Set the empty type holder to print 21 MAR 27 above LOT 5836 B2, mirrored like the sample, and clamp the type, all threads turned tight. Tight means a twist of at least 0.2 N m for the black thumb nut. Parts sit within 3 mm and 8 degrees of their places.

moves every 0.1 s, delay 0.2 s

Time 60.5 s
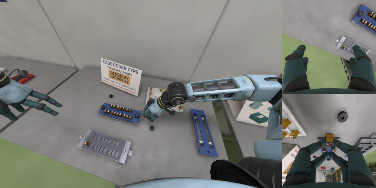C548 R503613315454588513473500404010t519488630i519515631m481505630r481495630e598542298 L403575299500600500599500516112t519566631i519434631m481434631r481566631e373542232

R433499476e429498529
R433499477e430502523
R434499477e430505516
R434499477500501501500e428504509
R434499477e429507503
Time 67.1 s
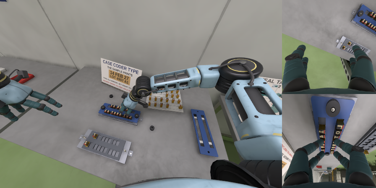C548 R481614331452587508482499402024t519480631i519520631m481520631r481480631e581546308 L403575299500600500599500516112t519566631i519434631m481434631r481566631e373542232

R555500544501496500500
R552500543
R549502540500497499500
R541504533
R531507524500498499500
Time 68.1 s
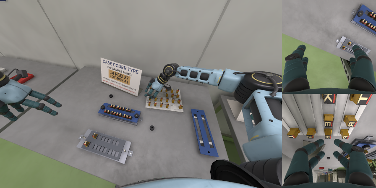C548 R514617358451587505489499401024t519480631i519520631m481520631r481480631e594553302 L403575299500600500599500516112t519566631i519434631m481434631r481566631e373542232

R501510499
R500506499
R500503499
hold
hold
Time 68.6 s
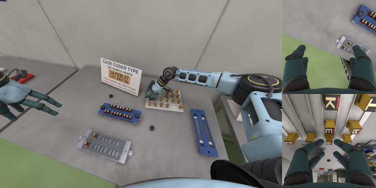C548 R514621358451587505489500401024t519480631i519520631m481520631r481480631e594554302 L403575299500600500599500516112t519566631i519434631m481434631r481566631e373542232

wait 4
R500499498
hold
hold
hold
Rt500505500i500496500m500495500r500505500
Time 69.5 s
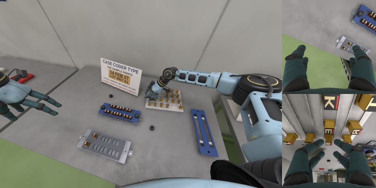C548 R514622358452587505489500401024t519480631i519520631m481520631r481480631e594554302 L403575299500600500599500516112t519566631i519434631m481434631r481566631e373542232

hold
Ri500496500m500495500r500505500
Rt500505500i500496500m500495500r500505500
Rt500505500i500496500m500495500r500505500
Rt500501500i500498500m500495500r500505500
Rt500499500i500501500m500495500r500505500
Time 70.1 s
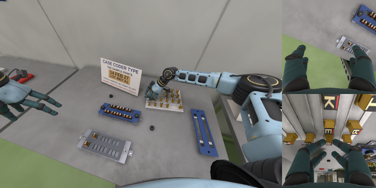C548 R514622358452587505489500401013t519486631i519516631m481513631r481487631e594554302 L403575299500600500599500516112t519566631i519434631m481434631r481566631e373542232

Rm500495500r500505500
Rm500495500r500505500
Rt500502499i500498499m500499499r500501499
Rt500508497i500489496m500491495r500509495
Rt500513495i500481492m500484491r500517491
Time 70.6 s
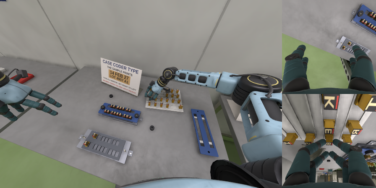C548 R514622358452587505489500401015t519485631i519517631m481507631r481493631e594554302 L403575299500600500599500516112t519566631i519434631m481434631r481566631e373542232

R501498499t500516493i500477489m500479488r500521488
R501490499
R500481498t500514494i500478490m500481489
R494475493
R486475486500501500500
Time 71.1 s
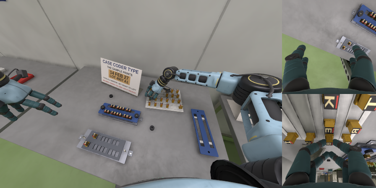C548 R514619357452587505489500401010t519488630i519515630m481505630r481495630e594553302 L403575299500600500599500516112t519566631i519434631m481434631r481566631e373542232

R474482474e495487503
R463488464500502500500e491486505
R455494456500503500500
R452497453
R451498452500503501500
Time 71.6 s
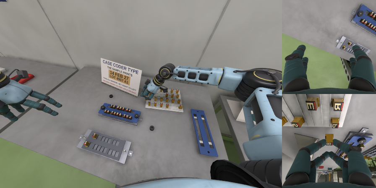C548 R503613347452588507486500401010t519488630i519514630m481505630r481495630e592548303 L403575299500600500599500516112t519566631i519434631m481434631r481566631e373542232

R451499451
R451499451499503501500
R452499451
R452499452499503500500e458489512
R452499452500503500500
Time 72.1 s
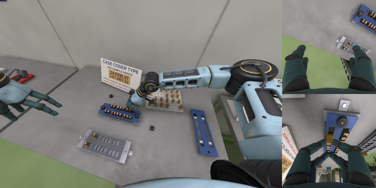C548 R481612327452587509482500402010t519488630i519514630m481505630r481495630e580545308 L403575299500600500599500516112t519566631i519434631m481434631r481566631e373542232

R451499452500503500500
R451499452500503501500
R452499452500503501500
R452499452500503501500
R452499452e442501494
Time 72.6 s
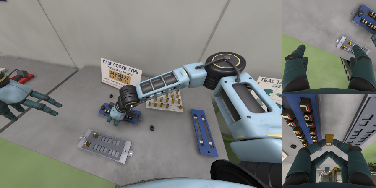C548 R460613308453588511478500402010t519488630i519514630m481505630r481495630e559542312 L403575299500600500599500516112t519566631i519434631m481434631r481566631e373542232

R453499452500502501500
R456500455500502501500
R461501460500503501500
R470503469
R479504478
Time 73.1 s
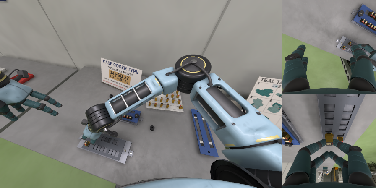C548 R440613289453588513474500403010t519488630i519514630m481505630r481495630e535543308 L403575299500600500599500516112t519566631i519434631m481434631r481566631e374542232

R489503487
hold
hold
hold
R501505500499500500500
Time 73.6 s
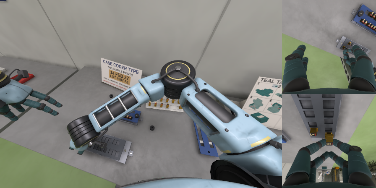C548 R434614284453587513473500404010t519488630i519514630m481505630r481495630e528545305 L403575299500600500599500516112t519566631i519434631m481434631r481566631e373542232

R501510501498500500500
R501514501
R502514500
R502513499
R501510499e496501498
R501507499e496500498
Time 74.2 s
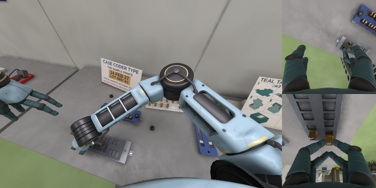C548 R434619284453588511473498404010t519488630i519514630m481505630r481495630e528548306 L403575299500600500599500516112t519566631i519434631m481434631r481566631e373542232

R501506500e498501499
hold
hold
hold
R501500499t500510496i500483493m500485493r500515493
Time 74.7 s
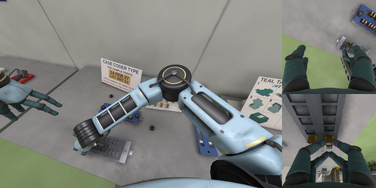C548 R434622284453588511473498404010t519488630i519514630m481505630r481495630e527548305 L403575299500600500599500516112t519566631i519434631m481434631r481566631e373542232

Rt500503499i500494498m500495498r500505498
Rt500499500i500501500m500501500r500499500
Rt500497500i500503500m500503500r500497500
Rt500495500i500505500m500505500r500495500
Rt500492500i500508500m500511500r500489500
Rt500494500i500505500m500511500r500489500
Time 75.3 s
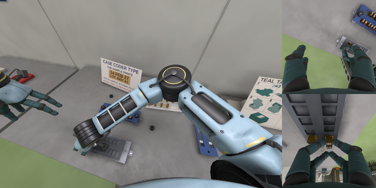C548 R434622284453588511473498404015t519485631i519517631m481508630r481492630e527549305 L403575299500600500599500516112t519566631i519434631m481434631r481566631e373542232

Rt500498500i500501500
Rm500505500
R501498499
R501497499m500501501r500498501
R501496499
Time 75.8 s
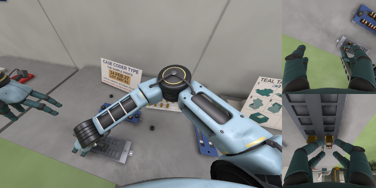C548 R434622284453588511473498404025t519480631i519521631m481519630r481481630e527549305 L403575299500600500599500516112t519566631i519434631m481434631r481566631e373542232

R502494500
R502490500
R502486500
R506484504
R513484509
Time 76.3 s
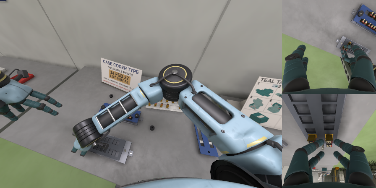C548 R434619284453587511473498404024t519480631i519520631m481520631r481479631e528547306 L403575299500600500599500516112t519566631i519434631m481434631r481566631e373542232

R525488521
R536492533
R545496541500499500500
R549498544e554493512
R550499544
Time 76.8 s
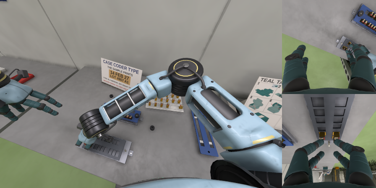C548 R443614292453587512473498404024t519480631i519520631m481520631r481479631e541544310 L403575299500600500599500516112t519566631i519434631m481434631r481566631e374542232

R550500544501499499500
R550500544
R550500545501499499500
R551500546500499500500e551500494
R551500545500499500500
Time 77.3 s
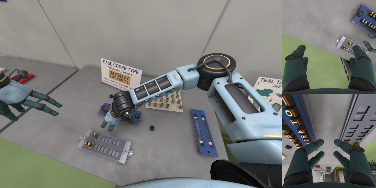C548 R463614311453587511475499403024t519480631i519520631m481520631r481479631e565543312 L403575299500600500599500516112t519566631i519434631m481434631r481566631e373542232

R550500545500499500500
R550500545
R550500545501499499500
R550500545
R550500545501499500500
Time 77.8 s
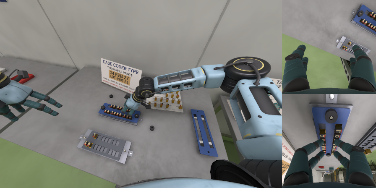C548 R484614330452587510477499403024t519480631i519520631m481520631r481479631e584545307 L403575299500600500599500516112t519566631i519434631m481434631r481566631e373542232

R550499545500499500500
R550499545
R550500545501499499500
R550500545501499500500
R550500545501499500500
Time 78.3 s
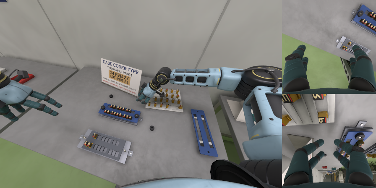C548 R506614350452587510478499402024t519480631i519520631m481520631r481479631e594549302 L403575299500600500599500516112t519566631i519434631m481434631r481566631e373542232

R550500545501499500500
R549500544
R546501541
R541502537
R531505528501499499500
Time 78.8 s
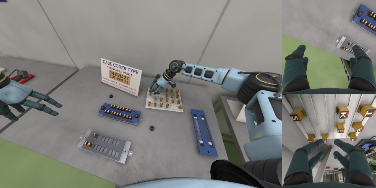C548 R527615369452587509480499402024t519480631i519520631m481520631r481479631e595553301 L403575299500600500599500516112t519566631i519434631m481434631r481566631e373542232

R522507519
R511510510
R505510504
R501511500
R500512499
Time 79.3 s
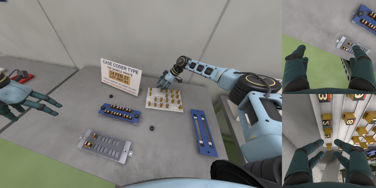C548 R538618379452587509481500402024t519480631i519520631m481520631r481479631e592556303 L403575299500600500599500516112t519566631i519434631m481434631r481566631e373542232

R501511499
R501509499
hold
hold
R500500499
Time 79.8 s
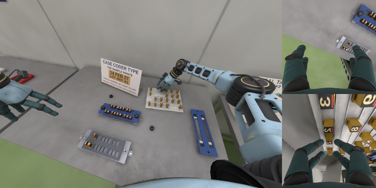C548 R538622379452587509481500402024t519480631i519520631m481520631r481479631e591558303 L403575299500600500599500516112t519566631i519434631m481434631r481566631e373542232

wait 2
Rt500504501i500496501m500495500r500506500
hold
Rt500504500i500495500m500494500r500506500
Rt500506500i500494500m500494500r500506500
Rt500506500i500494500m500494500r500506500
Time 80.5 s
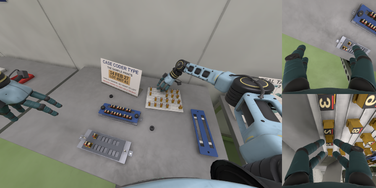C548 R538623379453588509481500402018t519483631i519518631m481516631r481484631e591558303 L403575299500600500599500516112t519566631i519434631m481434631r481566631e373542232

Rt500503500i500497500m500494500r500506500
Rt500499499i500500499m500494499r500506499
Rt500499499m500494500r500506500
Rt500505499i500493498m500497499r500504499
Rt500511497i500485495m500490495r500510495
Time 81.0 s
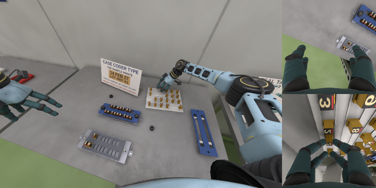C548 R538623379453588509481500402014t519486631i519516632m481508631r481492631e591558303 L403575299500600500599500516112t519566631i519434631m481434631r481566631e373542232

Rt500516493i500477490m500482489r500518489
Rt500517492i500475488m500480488r500520488
R500498499i500475488
R500490499t500515493e499492501
R499481498
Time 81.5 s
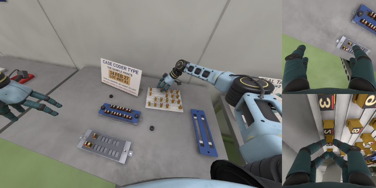C548 R538623379453588509481500402010t519488631i519515632m481505630r481495630e591558303 L403575299500600500599500516112t519566631i519434631m481434631r481566631e373542232

R495475493
R488475486500501500500
R475481475
R463487465
R455493458500501500500
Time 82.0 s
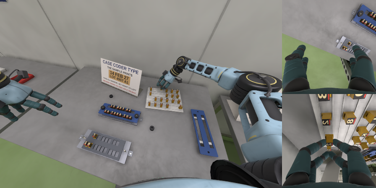C548 R535615376453588510480500402010t519488631i519515632m481505630r481495630e594552302 L403575299500600500599500516112t519566631i519434631m481434631r481566631e373542232

R452496455500502501500
R451498454499502501500
R451499453
R451500453499501500500
R451499453500501500500
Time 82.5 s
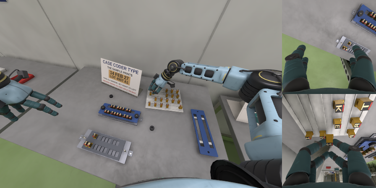C548 R516613360453588511477500403010t519488631i519515632m481505630r481495630e595549301 L403575299500600500599500516112t519566631i519434631m481434631r481566631e373542232

R452499453500502500500e481489510
R451499454500502501500e475488512
R452500453e470488513
R452499454499501501500
R452499454499502501500
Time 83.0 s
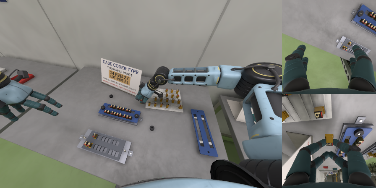C548 R495613341454588513475501403010t519488631i519515632m481505630r481495630e587544305 L403575299500600500599500516112t519566631i519434631m481434631r481566631e373542232

R452499454
R452499454500502500500
R452499454
R452499454500502500500e447495506
R452499454500502501500
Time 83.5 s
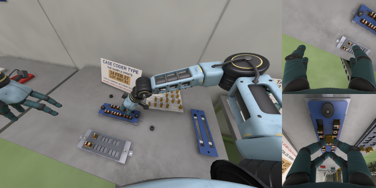C548 R474613322454588513472500404010t519488631i519515632m481505630r481495630e570541311 L403575299500600500599500516112t519566631i519434631m481434631r481566631e373542232

R452499454500502501500
R453499454
R456500457500501501500
R461501462500501501500
R470503470e461505491
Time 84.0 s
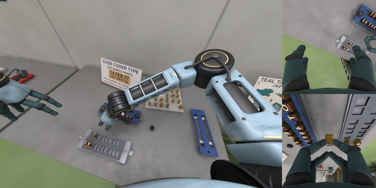C548 R453612303454588515470500405010t519488631i519515632m481505630r481495630e547540311 L403575299500600500599500516112t519566631i519434631m481434631r481566631e373542232

R480505479500501501500e474502493
R489504488e483503495
hold
hold
hold
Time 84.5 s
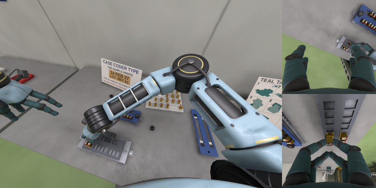C548 R442614293454587515469500405010t519488631i519515632m481505630r481495630e536542308 L403575299500600500599500516112t519566631i519434631m481434631r481566631e373542232

hold
hold
R502499499
hold
hold
R502500499
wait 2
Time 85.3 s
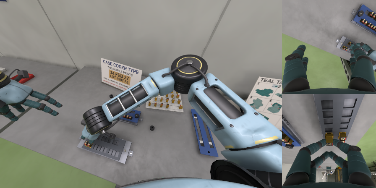C548 R442615293454587515469500405010t519488631i519515632m481505630r481495630e536542308 L403575299500600500599500516112t519566631i519434631m481434631r481566631e373542232

hold
R502504501497499500500
R502509502495498500500
R502513501495498500500
R501514500
R501512499
R501509499
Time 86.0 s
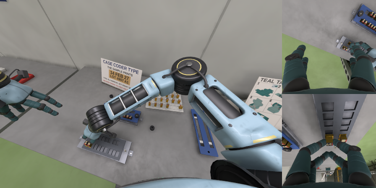C548 R442618294454588510470496405010t519488631i519515632m481505630r481495630e537546309 L403575299500600500599500516112t519566631i519434631m481434631r481566631e373542232

R501507499
R501506499
R501504499
hold
Rt500514494i500474487
